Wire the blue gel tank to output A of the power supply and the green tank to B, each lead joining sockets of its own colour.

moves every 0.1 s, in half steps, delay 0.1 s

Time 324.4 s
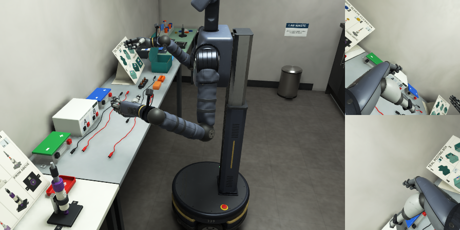C530 R430627686418517446445499583096t515488623i521606624m504606625r487607622l472604602e532673727 L444647544477506597597502523096t515512623i521394624m504394625r487393622l472396602e536691537

hold
R500496500 L500496500
R500482500e500484500 L500482500e500484500
R500466500e500466500 L500466500e500466500
R500452500e498456500 L500454500e500456498
R502448500e494454501 L502448500e499456496
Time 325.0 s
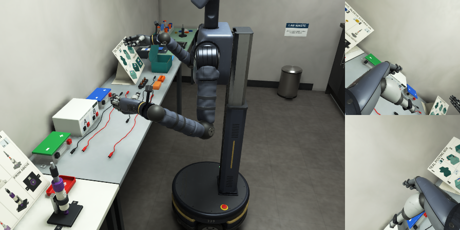C530 R430622686418517446445498583096t515488623i521606624m504606625r487607622l472604602e531670727 L444642544477506597597502523096t515512623i521394624m504394625r487393622l472396602e536687537

R500452500e496454501 L500450500e498456498
R500456500e500456502 L500456500e498456500
R500458500e502458500 L500460500e500458502
R500458500e500458500 L500458500e500458500
R500460500e502460498 L500458500e500458500
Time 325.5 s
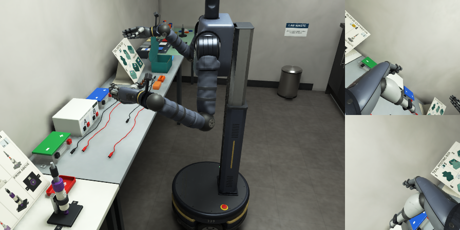C530 R430609686418517446445499583096t515488623i521606624m504606625r487607622l472604602e530658728 L444630544477506597597502523096t515512623i521394624m504394625r487393622l472396602e535676536

R500468500e508462497 L500468500e503460505
R500484500e510476498 L500484500e505474507
hold
hold
hold
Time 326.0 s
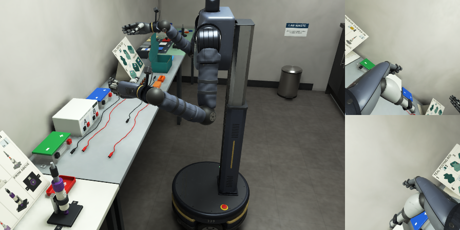C530 R430604686418518446445499583096t515488623i521606624m504606625r487607622l472604602e532650727 L444624544477506597597502523096t515512623i521394624m504394625r487393622l472396602e536668537

hold
hold
B500500503
B500500509
B500500516
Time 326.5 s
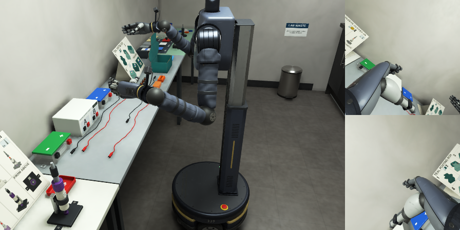C530 R430604685418517445444499583096t515488623i521606624m504606625r487607622l472604602e531650727 L445624543476506597597502524096t515512623i521394624m504394625r487393622l472396602e537668537

B500500524
L500500498 B500500531
L502500498 B500500538
R500500498 L502500498 B500500545
B500500551
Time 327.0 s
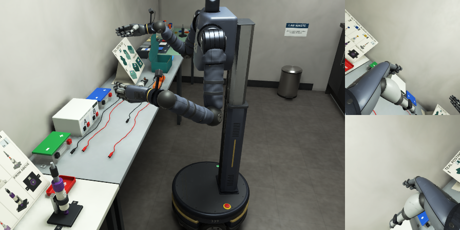C530 R423604671425517437436499576096t515488623i521606624m504606625r487607622l472604602e521650724 L453624531466506594594502534096t515512623i521394624m504394625r487393622l472396602e544668535

L500500498 B500500557
R500498498 B500500562
R500498498 L502500498 B500500567
B500500571
R500500498 B500500575
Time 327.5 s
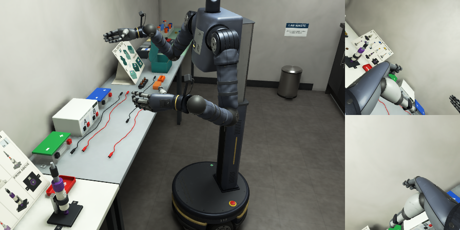C530 R414604639441517421420499560096t515488623i521606624m504606625r487607622l472604602e499650713 L475624509446506584584502554096t515512623i521394624m504394625r487393622l472396602e562668533

B500500578
B500500581
B500500583
B500500585
B500500586
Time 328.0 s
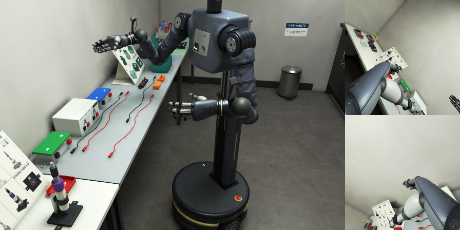C530 R414604595467517407406499534096t515488623i521606624m504606625r487607622l472604602e473650691 L511624489424506564565502576096t515512623i521394624m504394625r487393622l472396602e586668538

B500500586
B500500585
B500500584
B500500583
B500500580
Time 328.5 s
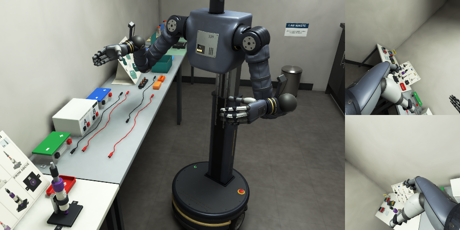C530 R430604547500517402400499500096t515488623i521606624m504606625r487607622l472604602e452650654 L557624480406506535535502594096t515512623i521394624m504394625r487393622l472396602e613668553

B500500577
B500500573
B500500569
B500500564
B500500559
